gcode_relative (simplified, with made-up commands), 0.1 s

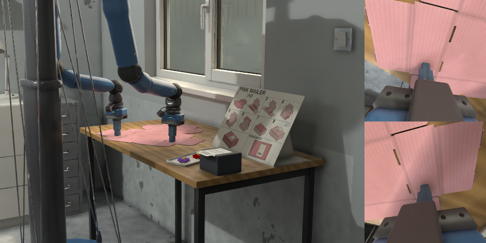R 458 -154 775, -1 4 -100, 27 -96 -4, 0. L 373 136 775, 1 -3 -100, 27 -96 3, 0. Base. Camera -1270 -1868 1312, 71 68 -18, 69 -72 0

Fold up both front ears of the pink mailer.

T1 G91 G1 X-5.2 Y0.2 Z-0.8 A-0.1 B-0.1 C-1.5 S0.0
T2 G91 G1 X3.4 Y2.6 Z-0.5 A0.1 B-0.1 C-1.5 S0.4
